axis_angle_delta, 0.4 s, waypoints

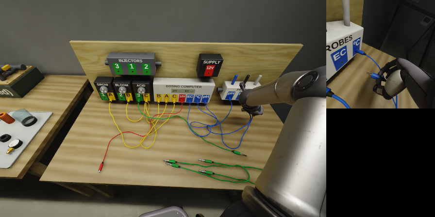R 471 -534 92, 43 -11 -90, -37 -93 -7, 2, tips 12 27 91, 16 46 92, 5 38 52, -8 37 46. Base. Head -12 48. Camera 128 -19 603, 66 -14 -74, -21 -98 0

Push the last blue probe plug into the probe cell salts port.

position: 4.3 -1.1 -0.5; rotation: -0.10 -0.65 -0.76 1.5; gripper: 0.0; thumb: 0.2 1.3 -0.6; index: 0.2 -1.3 -0.9; middle: 0.0 0.0 0.1; ring: 0.0 0.0 0.0
base: 0.0 0.0 0.0
